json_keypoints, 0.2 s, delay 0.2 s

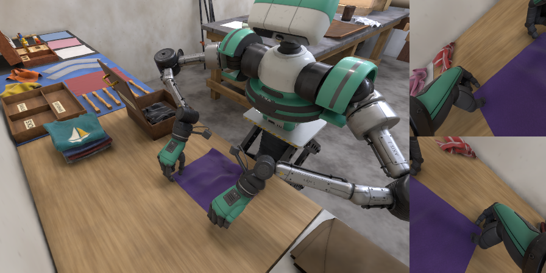R 463 -98 14, -2 8 -100, 99 15 -1, 12, tips 15 27 123, 16 65 124, 7 44 73, -10 40 65, -21 39 59. L 456 124 15, -3 -10 -99, -98 18 1, 16, tips 15 -25 124, 15 -68 125, 7 -44 74, -10 -40 66, -22 -39 59. Base. Camera 749 384 641, -51 -59 -63, -75 66 0
{"right": {"points": [465.3, -107.0, 133.6, 447.1, -100.3, 14.1, 479.0, -95.4, 13.8], "thumb": [15.2, 27.0, 123.2], "index": [15.7, 64.8, 124.2], "middle": [6.7, 43.7, 73.1], "ring": [-9.6, 40.0, 64.9], "little": [-21.4, 39.3, 58.9]}, "left": {"points": [459.7, 135.6, 134.3, 438.1, 127.3, 15.2, 473.7, 120.9, 14.7], "thumb": [14.9, -24.6, 124.3], "index": [15.4, -67.8, 125.0], "middle": [6.5, -43.8, 74.0], "ring": [-10.2, -40.4, 65.7], "little": [-21.6, -39.4, 59.3]}, "base": [0.0, 0.0, 0.000]}

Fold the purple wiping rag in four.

{"right": {"points": [466.0, -107.0, 130.0, 453.8, -99.5, 10.5, 473.6, -96.5, 10.3], "thumb": [17.3, 48.7, 118.2], "index": [18.3, 46.1, 119.3], "middle": [6.7, 43.8, 68.6], "ring": [-9.5, 40.0, 60.7], "little": [-20.3, 40.3, 55.1]}, "left": {"points": [460.5, 135.9, 131.2, 446.1, 126.3, 12.0, 467.6, 122.4, 11.7], "thumb": [16.5, -38.3, 121.5], "index": [17.0, -56.4, 122.0], "middle": [6.6, -43.8, 72.2], "ring": [-10.1, -40.4, 63.8], "little": [-21.5, -39.3, 57.8]}, "base": [0.0, -0.1, 0.000]}
